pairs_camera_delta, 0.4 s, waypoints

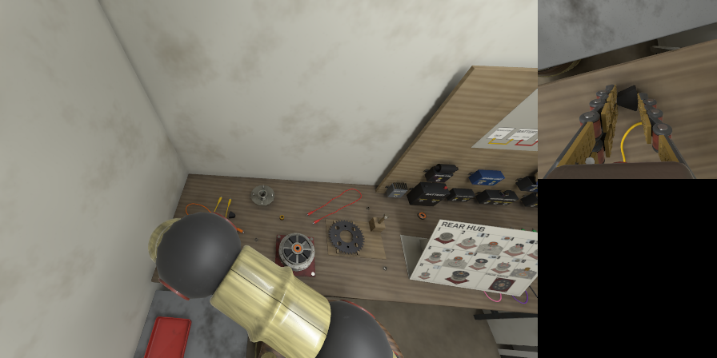R -277 376 876, 0 57 82, -96 -23 16, 27. Base. Camera 972, 1 -57 -82

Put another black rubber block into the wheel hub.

position x=+133 y=-70 z=-39 rotation rx=+0.0 ry=+2.1 rz=+3.4 grip=-25 | base forward=+0 left=+0 turn_left=+0.0
